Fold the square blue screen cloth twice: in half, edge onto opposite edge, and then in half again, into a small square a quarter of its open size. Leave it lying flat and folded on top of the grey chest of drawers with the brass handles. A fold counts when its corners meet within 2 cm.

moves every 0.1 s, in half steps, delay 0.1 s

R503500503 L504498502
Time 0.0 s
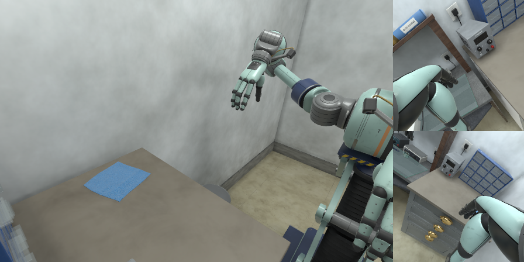C527 R552563426501600500433501426096t515488623i521606624m504606625r487607622e598546518 L577572312500600500566500575096t515512623i521394624m504394625r487393622e673523303

Rm500498500
Ri498500500m500481499r500489501
Ri496500500m500456485r500458494
Ri495500500m502445462r502437467
Rm502460457r503450448
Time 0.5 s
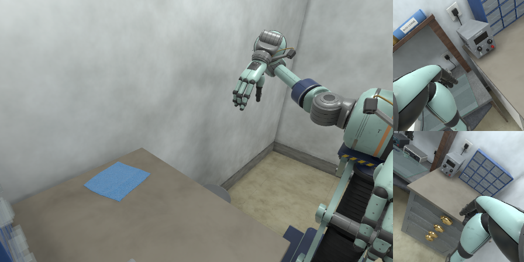C527 R552563426501600500433501426085t515488623i518605624m504571617r487576620e598546518 L577572312500600500566500575096t515512623i521394624m504394625r487393622e673523303

Ri498500500m502483470r502479458
Rr501497480
Rm500499494r500499493
Rm500500495r500500495
R486502498 L506500502
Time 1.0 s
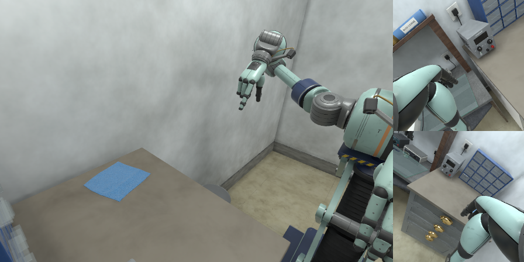C527 R552563426501600500433501426071t515488623i515605624m506543577r490539569e598546518 L577572312500600500566500575096t515512623i521394624m504394625r487393622e673523303

R463508491501498503500 L513502499
R448514485503498503500 L517502496
R440516482503498503500 L517502496
R437516481502498505500 L521502496
R434516482504498506500 L524502495
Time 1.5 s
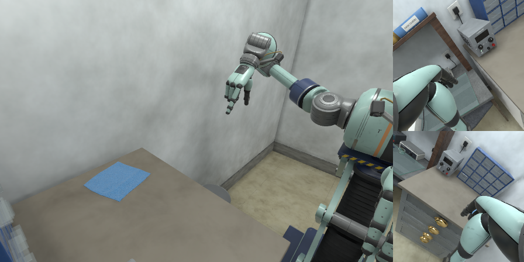C527 R539566422499600502434501425072t515488623i515606624m506543574r490540566e590545514 L580573311500600500566500575096t515512623i521394624m504394625r487393622e676523301

R432516481504496506500 L526504495
R425520478503496508500 L526504493
R434518482503496508500 L524504495
R451516487 L519502497
R463512491502498505500e440540456 L516500498
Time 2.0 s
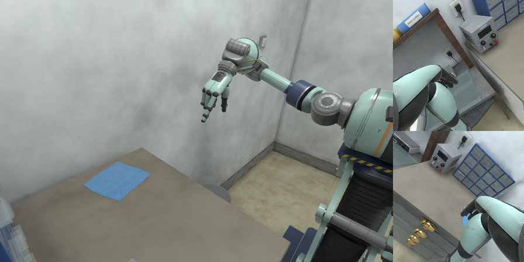C527 R520570416495600505436501423072t515488623i515606624m506543574r490540566e575549505 L586574308500600500566500575096t515512623i521394624m504394625r487393622e682523298

R465512495502498505500e448530457 L516500498
R465512495503498503500e461508463 L516502498
R460514492503498503500e469488464 L519502497
R456514491500498504500e478470465 L519502495
R454514490500498506500e488444465 L519502497
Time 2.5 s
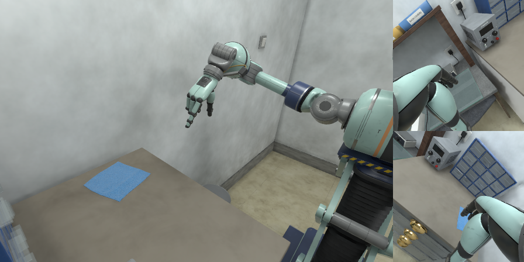C527 R507574412493599508437501422072t515488623i515606624m506543574r490540566e567552498 L591575307500600500566500575096t515512623i521394624m504394625r487393622e686524296

R449514488501496507500e491418453 L520502498
R431518478503496508500e488398428 L528504494
R413524471504496510500e474408405 L534506490
R406528466506494511500e457448394 L535506488
R406530466506492511500e448478390 L534506490
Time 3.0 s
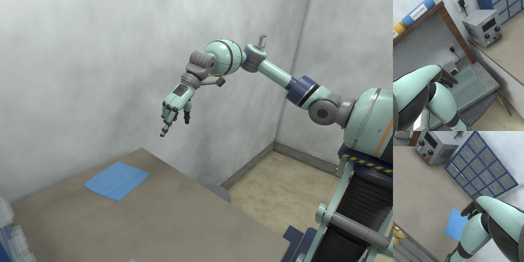C527 R487580405487599511440501420072t515488623i515606624m506543574r490540566e564535486 L598577305500600500566500575096t515512623i521394624m504394625r487393622e692524293

R409532469504494512500e448498390 L533506492
R413530471504494512500e450510389 L533502492
R421528470505492513500 L531502493
R429528469507492514500 L528504494
R435532474507492514500 L525506493
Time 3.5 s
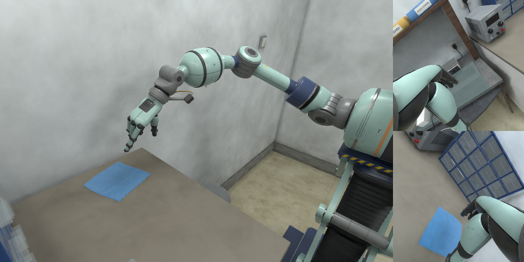C527 R462589397478596515445501416072t515488623i515606624m506543574r490540566e553535464 L606578302499600500566500575096t515512623i521394624m504394625r487393622e700526290

R443534475507492514500 L524504495e509508495
R451534478507492516500 L521502496
R462536478507490516500 L520500498
R473542482510490517500 L519500497
R483542489510490517500e489536437 L516502498
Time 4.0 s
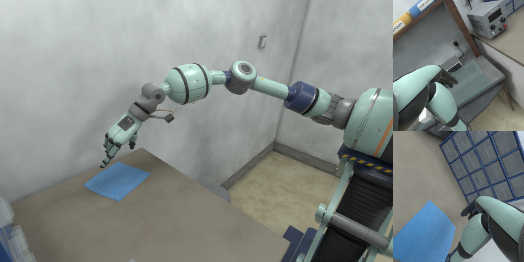C527 R446600392466592520452501412072t515488623i515606624m506543574r490540566e546545446 L612580300500600500566500575096t515512623i521394624m504394625r487393622e707527289

R496524494506494511500
L506498502
hold
hold
hold
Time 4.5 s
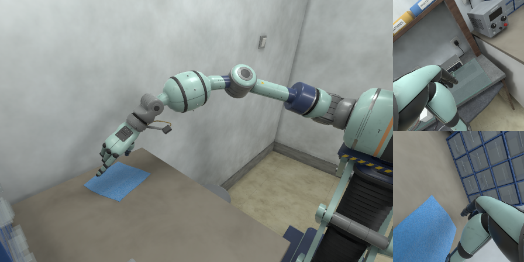C527 R443605390459589522455501411072t515488623i515606624m506543574r490540566e545547441 L613580299500600500566500575096t515512623i521394624m504394625r487393622e709527288

hold
R509496504
R511496505 L503498503
hold
hold
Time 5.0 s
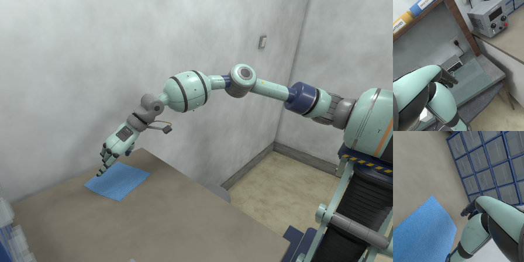C527 R443605390459589522455502411072t515488623i515606624m506543574r490540566e545547442 L613580299500600500566500575096t515512623i521394624m504394625r487393622e708527288

hold
Rt507507501i506500500
Rt506510502
Rt504511501
Rt501512500i501498501
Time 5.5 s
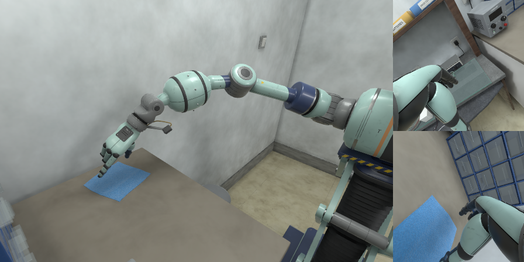C527 R443605390459589522455501411063t521496625i521605624m506543574r490540566e545547442 L613580299500600500566500575096t515512623i521394624m504394625r487393622e709527288

Ri500497502
Ri500498501
Ri500502499
hold
hold
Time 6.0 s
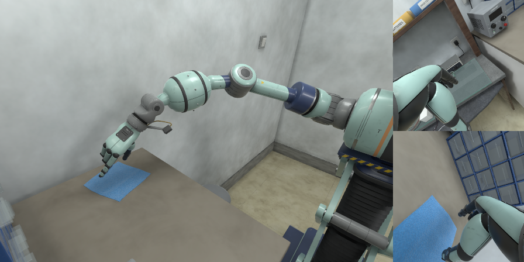C527 R443605390459589522455501411052t521506624i521602625m506543574r490540566e545547442 L613580299500600500566500575096t515512623i521394624m504394625r487393622e709527288

Ri500504499
hold
hold
hold
hold
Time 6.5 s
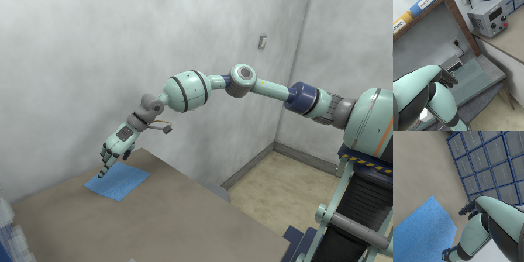C527 R443605390459589522455501411053t521506624i521606624m506543574r490540566e545547442 L613580299500600500566500575096t515512623i521394624m504394625r487393622e709527288

R509496506
hold
hold
hold
R509502506
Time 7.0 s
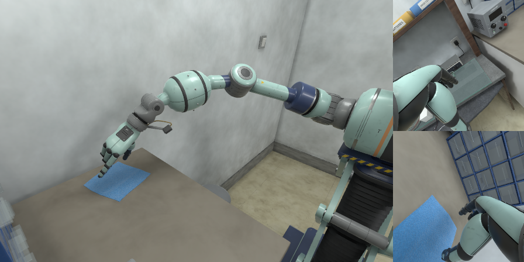C527 R443605391459589522455501411054t521506624i521606624m506543574r490540566e545546442 L613580299500600500566500575096t515512623i521394624m504394625r487393622e709527288

R510510508
R511518511
R511526511
R511534511e494524472
R510538508e494522461
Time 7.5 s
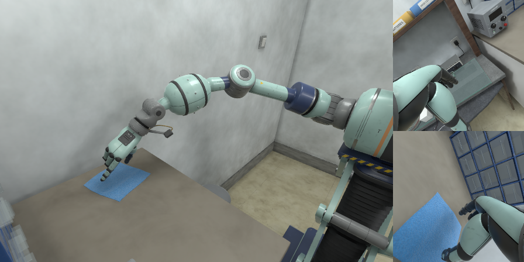C527 R444610392459589522455501411054t521506624i521606624m506543574r490540566e545548443 L613580300500600500566500575096t515512623i521394624m504394625r487393622e709527288

R507532503e495520453
R507528503e496518446
R507520503e498518447
R507512503e497522454 L503498503
R507506505t501501500e496524462
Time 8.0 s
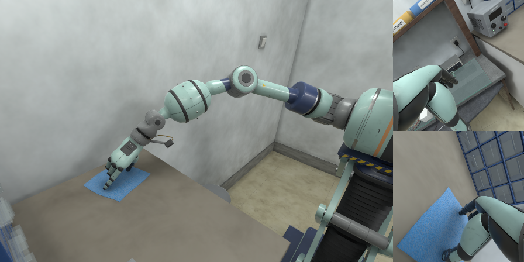C527 R444619392459589522455501411054t520505624i521606624m506543574r490540566e545546438 L613580299500600500566500575096t515512623i521394624m504394625r487393622e709527288

Rt504501500e494528472
Rt505501501
Rt506502501
R509506504t507503501
R525508493500502500500t507503500
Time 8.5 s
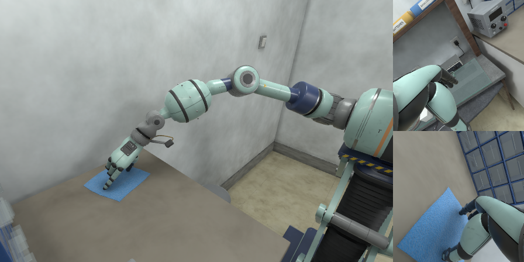C527 R444619392459588522455502411054t521506625i521606624m506543574r490540566e546546436 L613580300500600500566500575096t515512623i521394624m504394625r487393622e709527289

R541508480498504499500t507503499e505492476
R554508472498504499500t507503498e507484477
R559508468498504499500t507504498e510480470
R562508465498504499500t506504498e513478458
R564508464498504499500t505501500e519476449
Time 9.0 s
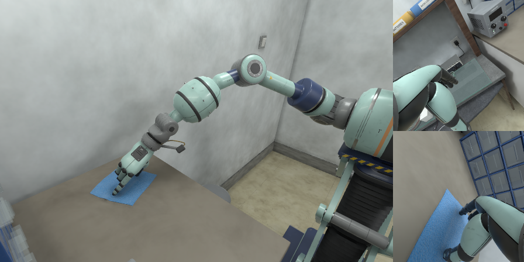C527 R455619385459588524452501412051t520508623i520606624m506543574r490540566e549536434 L613580300500600500566500575096t515512623i521394624m504394625r487393622e709527288

R558508470t504497501e514488456
R546508478497502497500t503495502e502502473
R540508482t503495502e497510486
R539510484500502496500t503497502e495514491
R547510480498504495500t504500501e493514495
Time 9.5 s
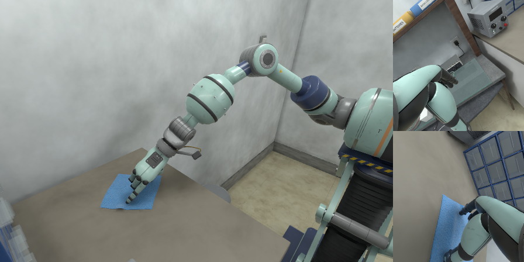C527 R467619378460589524451501413056t516503625i520606624m506543574r490540566e554527428 L613580300500600500566500575096t515512623i521394624m504394625r487393622e709527288

R565510468495506491500t505505500e493510501
R580510457493506486500e491512507
R587512456490508483500t505504500e487518516
R585512457487510479500e479530524
R585512457486510477500t505502501e473542528
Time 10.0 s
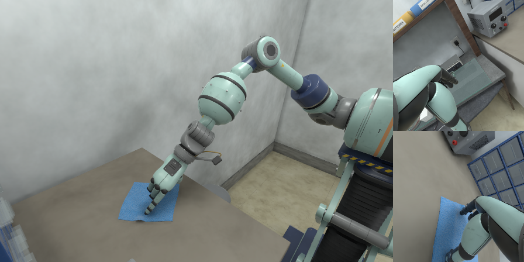C527 R484619368470593521446501416055t513505625i519608623m506543574r490540566e556523431 L614580300500600500566500575096t515512623i521394624m504394625r487393622e709527288

R580514462482512475500e469550528
R573516469481512473500t506503501e470554527
R565516479479514472500t507503501e476546516
R554516490480514475500t507503501e484534508
R548518500482514480500t507503501
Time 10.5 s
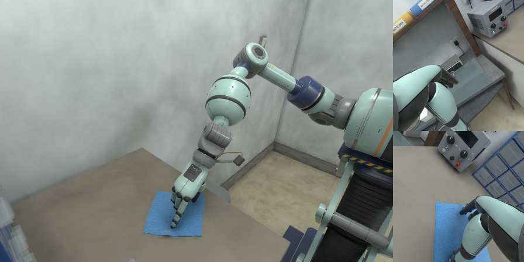C527 R503618358494600507437501422055t506506625i520608623m506543574r490540566e552530443 L613580300500600500566500575096t515512623i521394624m504394625r487393622e709527288

R545518516490512487500
R543518526t508501501
R528520522496504498500
hold
R505520509t507494501
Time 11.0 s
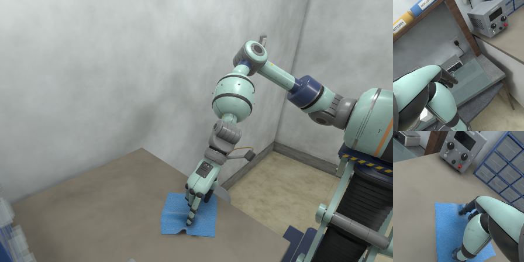C527 R512618361501600502433502426045t504515624i521606624m506543574r490540566e553529449 L614580300500600500566500575096t515512623i521394624m504394625r487393622e709527288

hold
Rt507493501
R506518507497506501500t506493501
R511514500497516501500
R518510492498526499500
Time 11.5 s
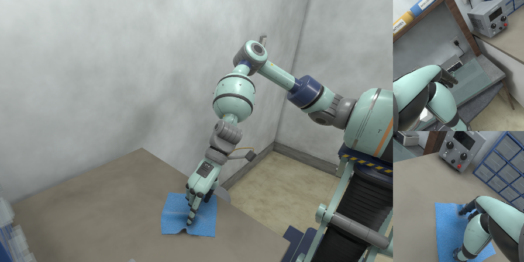C527 R512618360501600502431502428044t503516623i521607624m506543574r490540566e553529449 L613580300500600500566500575096t515512623i521394624m504394625r487393622e709527288

R522508488498532499500t506494501e491510453
R523508486497538501500t506497501e488518454
R520508489497542501500t506500501e487520452
R519508490497542501500e488522450
R516508493497542501500e491516447
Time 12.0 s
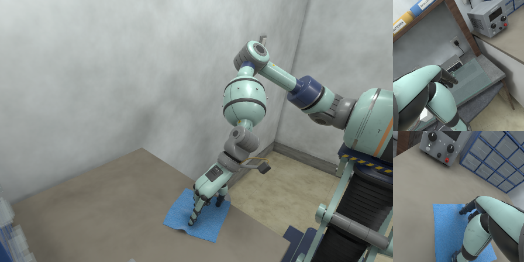C527 R517618357501600501411502454052t504509624i521607624m506543574r490540566e553528443 L613580300500600500566500575096t515512623i521394624m504394625r487393622e709527289

R512508496497538501500e494514446
R511508500497530501500e491520458
R507508503497522501500e487528469
R505508504499512502500e489524474
R503510503499506502500t507499501
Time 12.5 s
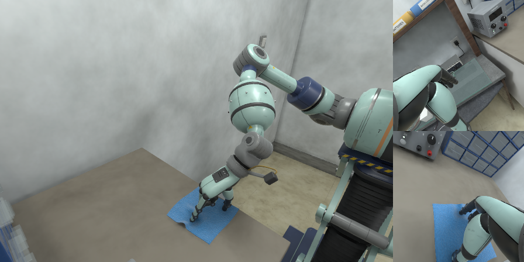C527 R520618356502600501402502479049t504511624i521607624m506543574r490540566e552530438 L613580300500600500566500575096t515512623i521394624m504394625r487393622e709527289

hold
hold
R506510507
R510508513497506501500
R515510517497508501500
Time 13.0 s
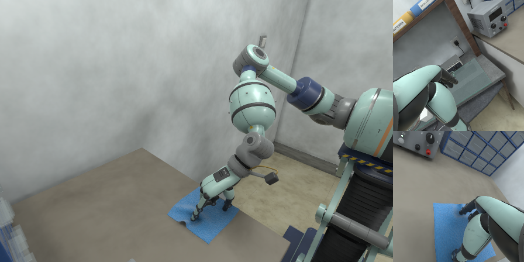C527 R520618357502600501402502480047t505513624i521607624m506543574r490540566e551531438 L613580300500600500566500575096t515512623i521394624m504394625r487393622e709527288

R518510518499508502500t506495501
R516510519
R513510516499504502500t504493501
R508510512t503493501
R505504509t503493501
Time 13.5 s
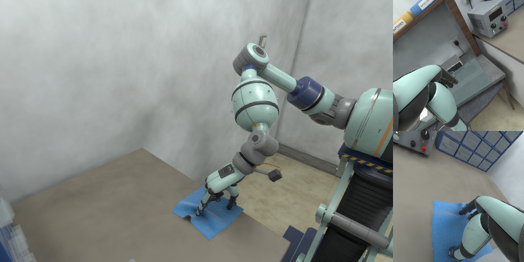C527 R524618360503600500401503485044t512515625i521606624m506543574r490540566e552530441 L613580300500600500566500575096t515512623i521394624m504394625r487393622e709527288

R502486505
R501470503t503497500
R500470500t501500500
Rt498501500
Rt497501500
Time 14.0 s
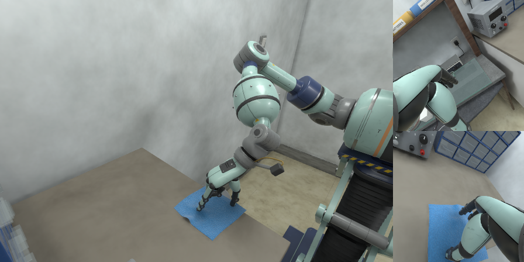C527 R524614361502600500401502485049t515510625i521606624m506543574r490540566e553528443 L613580300500600500566500575096t515512623i521394624m504394625r487393622e709527289

Rt497501500
R501498503
Rt499500500
R498498506500492500500
R491498511500480500500
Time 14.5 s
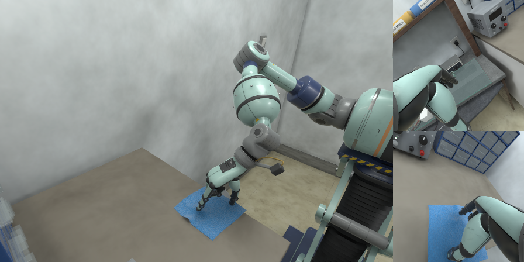C527 R524613361502600500401502485049t512511625i521606624m506543574r490540566e553528443 L613580299500600500566500575096t515512623i521394624m504394625r487393622e709527289

R487498516499470502500
R488498514499466502500
R490502513500468500500
R491502511500468500500
R494502509500468500500
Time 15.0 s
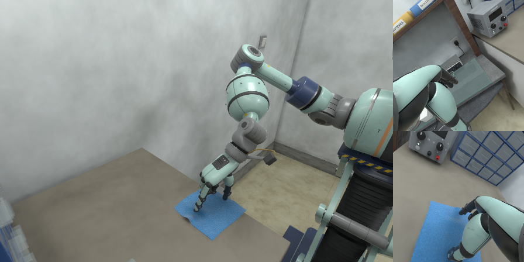C527 R520614364501600500409501457049t512511625i521606624m506543574r490540566e552532453 L613580300500600500566500575096t515512623i521394624m504394625r487393622e709527288

R497504507500468500500
R497506507500468500500
R498508506500466500500
R500512504500474500500
R502520505
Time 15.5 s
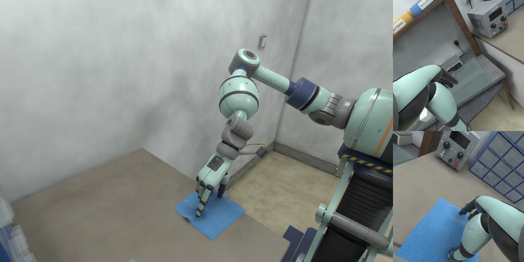C527 R519616365501600501427501432049t512511625i521606624m506543574r490540566e551536460 L613580300500600500566500575096t515512623i521394624m504394625r487393622e709527288

R504520506500496500500
R506512507500496500500t501500500
R506512511500496500500t505501500
R507514514500496500500
R507512514t504501500
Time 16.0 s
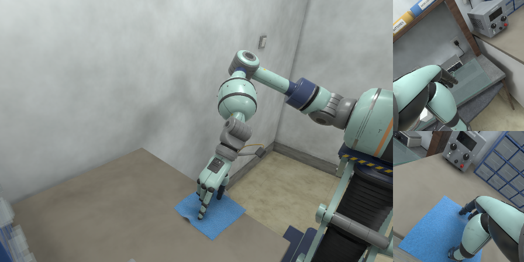C527 R519617365501600501431501428046t512514625i521606624m506543574r490540566e551538461 L613580300500600500566500575096t515512623i521394624m504394625r487393622e709527288

R506510511500498500500t504499501
R504498506
R502478505
R502470505t503498500
R503478503t498500500
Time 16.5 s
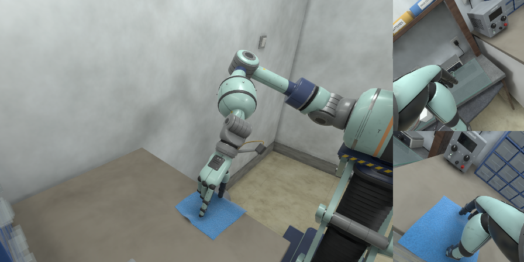C527 R520615366501600501432502426046t516513626i521606624m506543574r490540566e551538463 L613580299500600500566500575096t515512623i521394624m504394625r487393622e709527288

R503492503t496501500
Rt495501500
hold
hold
R510494523491500507500t502493499i494498500e498518516
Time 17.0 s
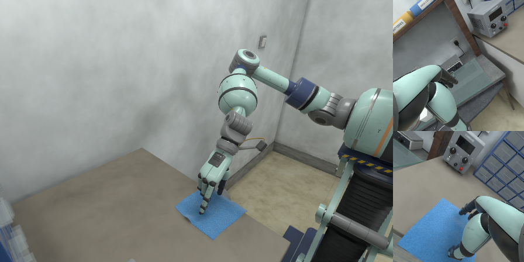C527 R520613366501600501432501427045t512514626i521606624m506543574r490540566e552537464 L613580299500600500566500575096t515512623i521394624m504394625r487393622e709527289

R519488542482500517500t503493499i494495501e503544557
R521490550476500521500t503496499i496492501
R520496547476500523500t501500499i499490501
R520502541476498522500t500502499i499490500
R518506535474498522500t500503500i499490500
